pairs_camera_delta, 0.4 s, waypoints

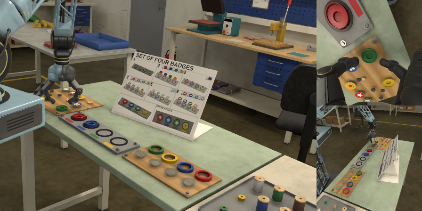R -425 -15 1626, -9 94 34, -99 -3 -17, 54, tips 0 -39 162, 30 122 159, 0 38 165, -30 125 157. Camera 615, 9 -94 -34

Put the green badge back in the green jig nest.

position x=-3 y=+25 z=+8 rotation rx=+0.0 ry=+0.4 rz=+0.2 grip=-1 thumb thumb_x=+0 thumb_y=+0 thumb_z=+1 index index_x=+0 index_y=+3 index_z=-3 middle middle_x=+0 middle_y=+0 middle_z=+0 ring ring_x=+0 ring_y=+0 ring_z=+0
